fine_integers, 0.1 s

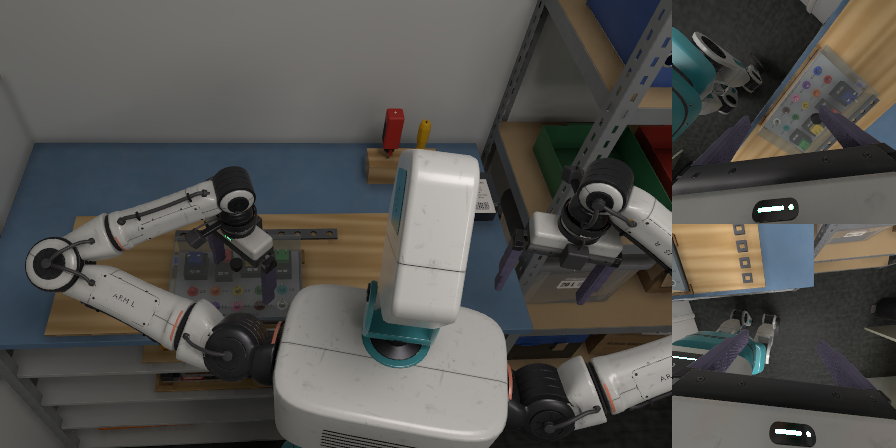R 240 -240 1213, 0 0 -100, 0 -100 0, 128. L 258 293 1055, 0 0 -100, 52 86 0, 128. Base. Camera -352 70 2030, 62 5 -78, 16 -98 7
23964,-23979,121281,-31405,11,-11,12800,25841,29345,105520,8423,30224,26,12781,0,0,0

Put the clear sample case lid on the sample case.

done
